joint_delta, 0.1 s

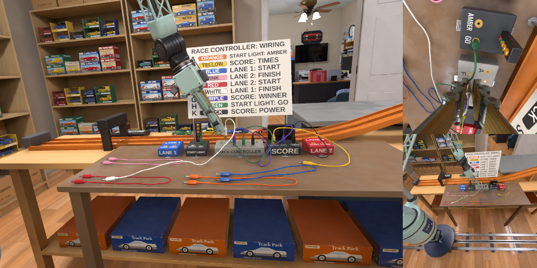R joints -52 46 113 -84 23 131, 625 553 103, 48 -1 -88, 0 100 -2, 11. Torso joints 200. Base. Camera 708 -307 303, -17 95 -25, 99 16 -7

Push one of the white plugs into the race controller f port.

R501515502451497551489 B500500500
